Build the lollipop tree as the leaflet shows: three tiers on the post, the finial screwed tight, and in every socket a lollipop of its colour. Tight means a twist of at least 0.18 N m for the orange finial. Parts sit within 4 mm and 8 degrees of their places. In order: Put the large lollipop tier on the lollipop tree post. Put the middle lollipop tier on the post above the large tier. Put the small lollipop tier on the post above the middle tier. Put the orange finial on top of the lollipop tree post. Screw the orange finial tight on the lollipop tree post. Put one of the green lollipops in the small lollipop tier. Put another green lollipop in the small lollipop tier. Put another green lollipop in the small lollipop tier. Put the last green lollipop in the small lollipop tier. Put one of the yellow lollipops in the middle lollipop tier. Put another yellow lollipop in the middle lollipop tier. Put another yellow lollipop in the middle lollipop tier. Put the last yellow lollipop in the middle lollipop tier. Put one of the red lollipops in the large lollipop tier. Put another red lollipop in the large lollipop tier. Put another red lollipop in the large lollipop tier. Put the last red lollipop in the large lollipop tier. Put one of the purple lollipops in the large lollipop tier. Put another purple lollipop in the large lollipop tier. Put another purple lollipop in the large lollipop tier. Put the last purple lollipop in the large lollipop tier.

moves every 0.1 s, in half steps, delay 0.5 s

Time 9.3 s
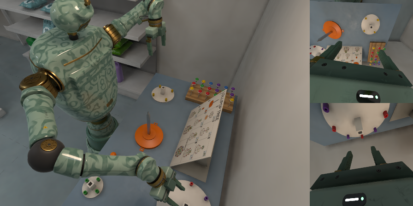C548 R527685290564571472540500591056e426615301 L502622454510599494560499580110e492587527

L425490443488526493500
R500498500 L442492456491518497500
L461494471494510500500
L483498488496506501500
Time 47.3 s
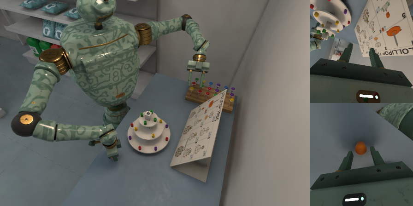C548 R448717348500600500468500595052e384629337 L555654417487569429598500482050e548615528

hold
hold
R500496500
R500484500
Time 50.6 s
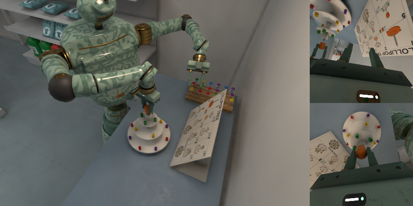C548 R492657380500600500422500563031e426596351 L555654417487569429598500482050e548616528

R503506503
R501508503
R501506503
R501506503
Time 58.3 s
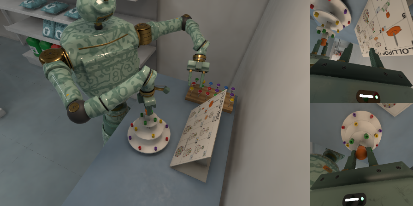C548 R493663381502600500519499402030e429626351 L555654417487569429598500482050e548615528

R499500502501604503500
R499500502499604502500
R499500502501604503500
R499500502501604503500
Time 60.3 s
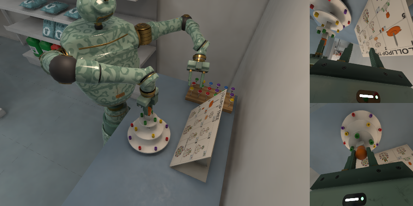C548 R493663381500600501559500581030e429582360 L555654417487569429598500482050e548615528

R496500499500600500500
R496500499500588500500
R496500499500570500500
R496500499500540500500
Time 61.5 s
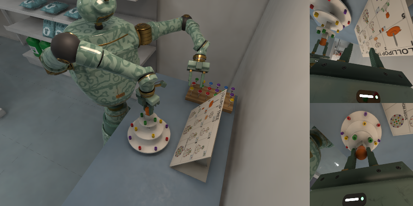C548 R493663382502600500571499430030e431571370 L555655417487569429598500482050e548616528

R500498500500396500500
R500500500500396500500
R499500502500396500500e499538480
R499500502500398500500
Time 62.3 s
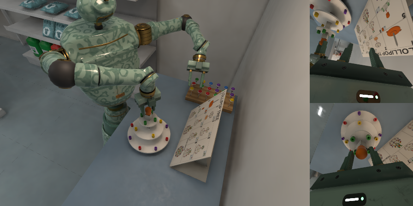C548 R493663381500600501582499557046e428587356 L555654417487569429598500482050e548616528

R499500502500396500500
R499500502500396500500
R498500499500398500500
R498498499500398500500
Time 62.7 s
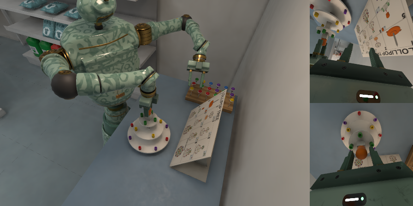C548 R493663381499600501517499599046e428595353 L555654417487569429598500482050e548616528

R499498502501396498500
R499500502501396498500
R500500500500396500500
R500500500498396499500
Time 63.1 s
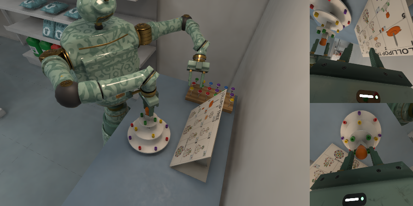C548 R493663381498600500441499581046e429604351 L555655417487569429598500482050e548616528

R499500502499398497500
R499500502501398498500
R498500499500396500500e504548508
R498500499500396500500
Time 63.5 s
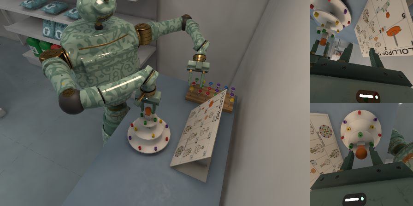C548 R493663381499600499403499525046e429612350 L555655417487569429598500482050e548616528

R499500502500398500500
R499500502500396500500
R500500500499396497500e502526507
R500500500501400498500e499510502
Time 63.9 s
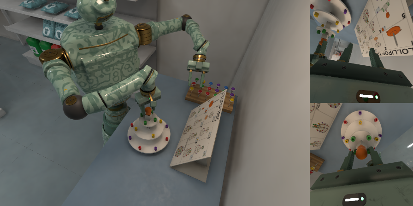C548 R493663381500600499420500441046e429620350 L555655417487569429598500482050e548616528

R498500499500412500500
R500500500500430500500e500500500
R499500502500460500500
R500498500
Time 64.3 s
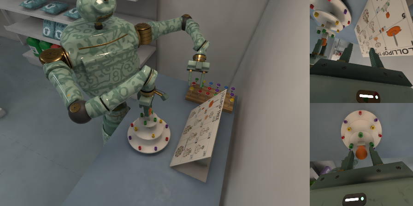C548 R493663381501600499487499401046e430629352 L555655417487569429598500482050e548615528

hold
R500498500500502500460
R498500499500500500460
R499500497498500499469
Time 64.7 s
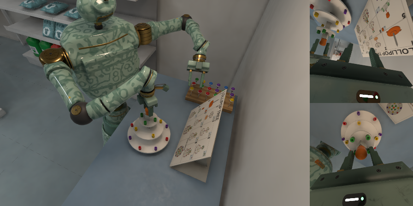C548 R493663381501600500551499414046e430631353 L555655417487569429598500482050e548615528

hold
R498500499500506500500
R498500499500530500500
R498500499500556500500
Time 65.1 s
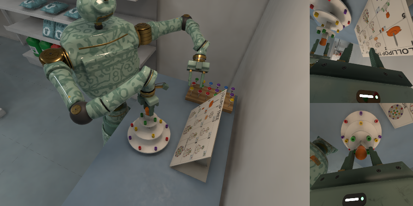C548 R493663382501600500555500417031e430631353 L555655417487569429598500482050e548615528

R498500499498580499500
R498500499500598500500
R498500499499606502500
R498500499499606502500
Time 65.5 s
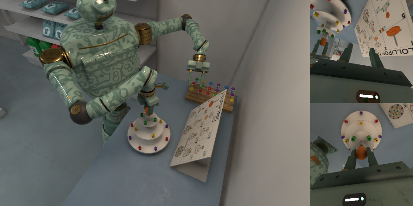C548 R493663381501600500554500416030e430631352 L555655417487569429598500482050e548615528

R497500501499604502500e501462498
R497500501499604502500
R497500501499604502500
R497500501501604503500
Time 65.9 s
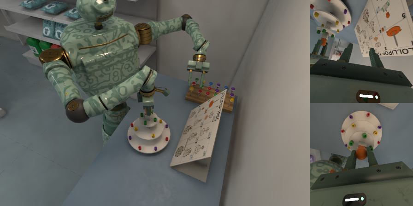C548 R493663381502600500501500400030e429624350 L555655417487569429598500482050e548615528

R497500501501604503500
R499500502501604503500
R499500502501604503500
R499500502501604503500
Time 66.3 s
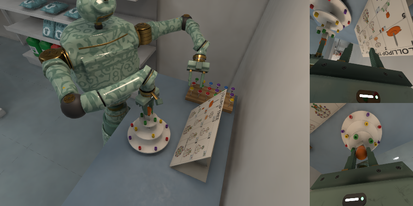C548 R493663381501600499429500430030e428615349 L555655417487569429598500482050e548615528

R499500502501604503500
R499500502501604503500
R499500502501604503500
R499500502501604503500
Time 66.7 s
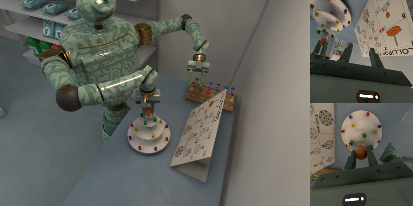C548 R493663381500600499400500502030e428606350 L555655417487569429598500482050e548615528

R499500502503604503500
R500500500503604503500
R500500500501604503500
R500500500502604501500
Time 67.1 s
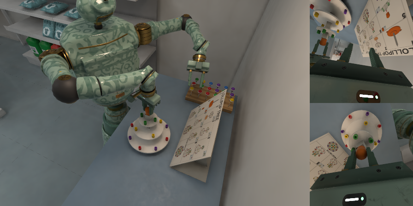C548 R493663381500600499431500573030e428597352 L555654417487569429598500482050e548615528

R500500500502604501500
R500500500502602501500e502474518
R498500499502602501500e500484511
R499500497500604500500e497494501
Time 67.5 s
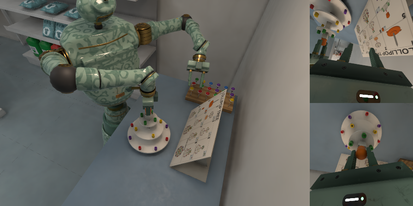C548 R493663381499600500504500600030e429588356 L555654417487569429598500482050e548615528

R498500499500604500500e498498499
R498500499500604500500
R498500499500604500500
R496500499500600500500
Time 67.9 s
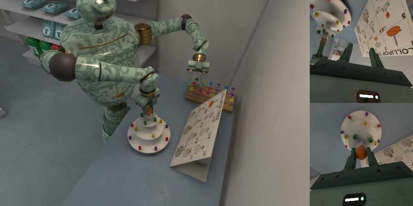C548 R493663382500600501574499567030e429581360 L555655418487569429598500482050e548615528

R496500499500588500500
R496500499499570502500
R496500499499540502500
hold
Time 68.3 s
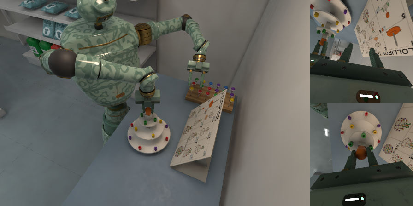C548 R493663382501600501600499494030e430578362 L555655417487569429598500482050e548615528

hold
R496498499500470500516
R496498499500438500500
R496500499500416500500
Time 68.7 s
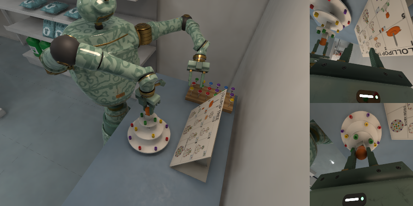C548 R493663382502600501575499434030e431571369 L555655417487569429598500482050e548615528

R500500500500402500500
R502500501500396500500
R500500500500396500500
R497498501500396500500e496536475
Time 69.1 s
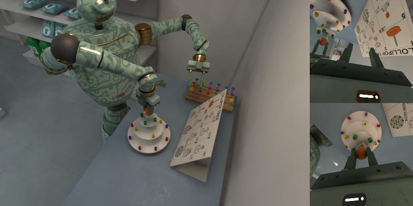C548 R493663381502600501576499435042e431572368 L555655418487569429598500482050e548615528

R497498501500396500500
R499500502500396500500
R502502501500398500500
R500500500501398498500
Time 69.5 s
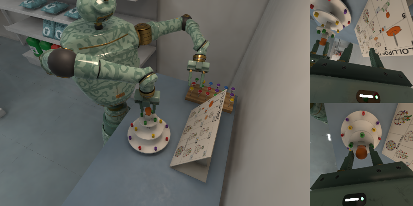C548 R493663381501600502600499501046e429580360 L555655417487569429598500482050e548615528

R500500500501396498500
R500500500500396500500
R500500500500396500500
R499498502500398500500
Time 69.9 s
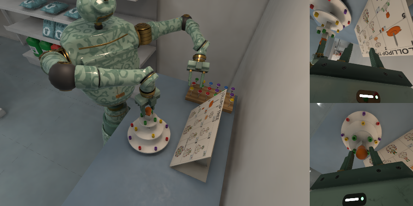C548 R493663382499600502569499572046e428588355 L555654417487569429598500482050e548615528

R497500501498398499500
R499500502501396498500
R500500500501396498500
R500500500500396500500
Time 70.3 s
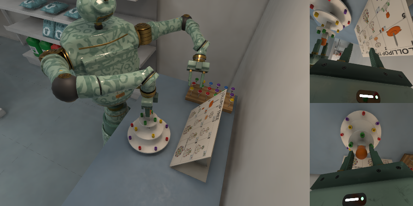C548 R493663381498600501497499600046e428598352 L555654417487569429598500482050e548615528

R500500500498396499500
R499500502499396497500
R497500501500396500500
R498498499500398500500
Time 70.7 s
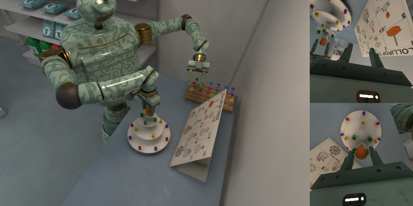C548 R493663381498600500427499568046e429606350 L555654417487569429598500482050e548615528

R500498500501398498500e501544503
R499500502500396500500
R499500502500396500500
R500500500501396498500e503544510
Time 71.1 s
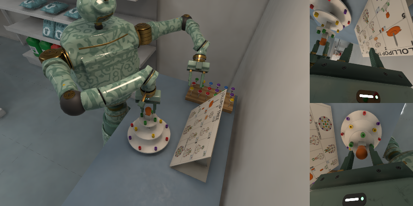C548 R493663381499600499400499505046e429614350 L555655417487569429598500482050e548615528

R498500499499396497500
R498500499498398499500e502524507
R500500500500400500500e501506503
R500500500500412500500
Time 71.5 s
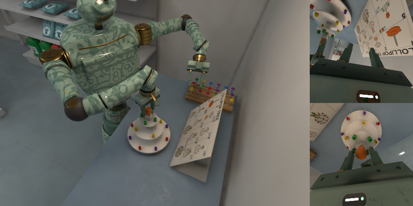C548 R493663381500600499433499426046e429623351 L555655417487569429598500482050e548616528

R500500500500430500500e498502499
R499500502500460500500
hold
hold
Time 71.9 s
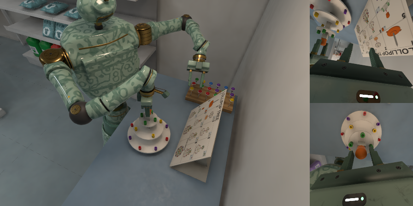C548 R493663381501600499506499400046e430631352 L555654417487569429598500482050e548616528

R500498500500500500460
R500498500500500500460
R498500499500500500468
hold
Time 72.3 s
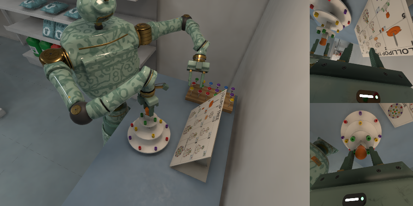C548 R493663381501600500555499416046e430631352 L555655417487569429598500482050e548616528

R498500499500506500500
R500500500500530500500
R500500500500556500500
R498500499500580500500
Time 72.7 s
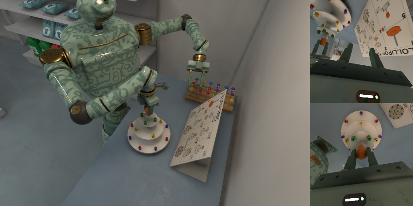C548 R493663381501600500555500417030e430631353 L555654417487569429598500482050e548616528

R498500499500598500500
R498500499499604502500
R498500499499604502500
R498500499499604502500e501460498
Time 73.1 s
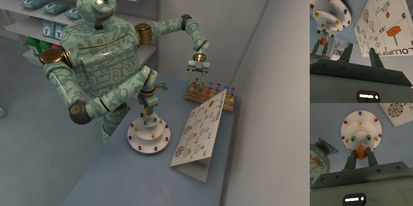C548 R493663381501600500547500412030e430630352 L555654417487569429598500482050e548615528

R498500499499604502500
R497500501499604502500
R499500502501604503500
R499500502501604503500
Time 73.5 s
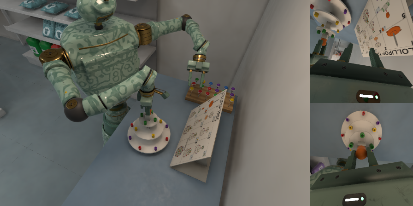C548 R493663381502600499480500402030e429622350 L555655417487569429598500482050e548615528

R499500502501604503500
R499500502501604503500
R499500502501604503500
R499500502501604503500
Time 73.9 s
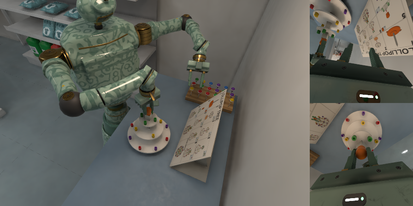C548 R493663381501600498416500446030e428613349 L555655417487569429598500482050e548615528

R499500502501604503500
R499500502501602503500
R500500500501604503500
R500500500501604503500
